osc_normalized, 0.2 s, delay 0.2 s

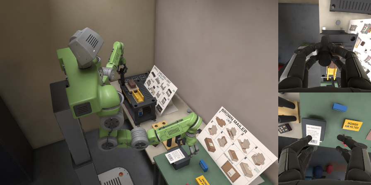R 489 -305 1004, -1 0 -100, 16 -99 -1, 67, tips 19 -41 146, 18 41 146, -18 41 146, -18 -41 146. L 397 596 1081, 1 -1 -100, 100 -2 1, 12, tips 19 14 146, 18 -14 146, -18 -14 146, -18 15 145. Base. Camera -44 -844 2022, 30 72 -62, 91 -41 -3

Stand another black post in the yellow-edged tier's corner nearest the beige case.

[0.000, 0.000, 0.000, 0.000, 0.000, 0.000, -0.06, 0.000, 0.000, 0.000, 0.000, 0.000, 0.000, 0.000, 0.000, 0.000, 0.000, 0.000, 0.000, -0.007, -0.007, -0.026, 0.011, 0.007, 0.000, 1.00, 0.000, 0.000, 0.000, 0.000, 0.000, 0.000, 0.000, 0.000, 0.000, 0.000, 0.006, 0.000, 0.000, 0.000, 0.000]
